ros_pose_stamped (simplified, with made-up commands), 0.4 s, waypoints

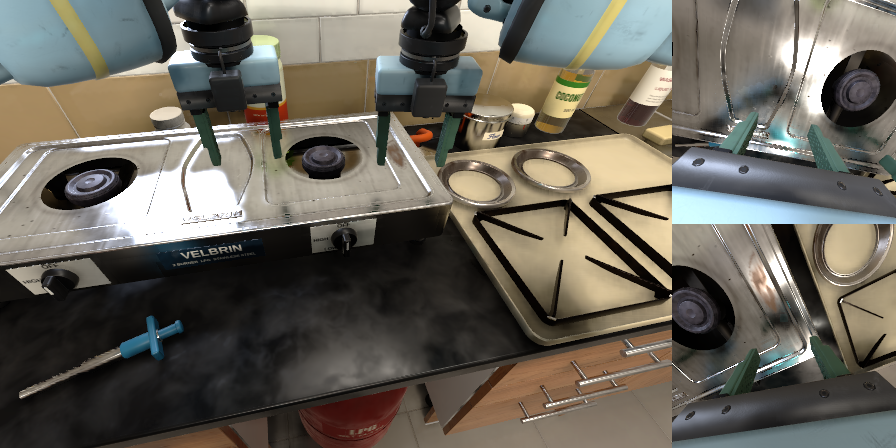R 569 -196 985, 0 -1 -100, -26 -97 1, 70. L 610 24 995, 1 0 -100, 0 -100 0, 70. Base. Head -12 45. Camera 218 -15 1232, 69 -15 -71, -21 -98 0
right_pose: {position: {x: 0.5687, y: -0.1962, z: 0.9846}, orientation: {x: 0.991, y: -0.130, z: 0.000, w: 0.005}}
right_gripper: {position: 0.0700}
left_pose: {position: {x: 0.6102, y: 0.0239, z: 0.9946}, orientation: {x: 1.000, y: 0.001, z: 0.004, w: 0.002}}
left_gripper: {position: 0.0695}
base: {forward: 0.0000, left: 0.0000, turn_left: 0.000}
head: {pan: -0.210, tilt: 0.787}

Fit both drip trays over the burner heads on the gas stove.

right_pose: {position: {x: 0.5687, y: -0.1975, z: 0.9844}, orientation: {x: 0.991, y: -0.131, z: -0.001, w: 0.004}}
left_pose: {position: {x: 0.6104, y: 0.0228, z: 0.9947}, orientation: {x: 1.000, y: 0.002, z: 0.004, w: 0.002}}
base: {forward: 0.0017, left: -0.0293, turn_left: -0.002}
head: {pan: -0.209, tilt: 0.786}
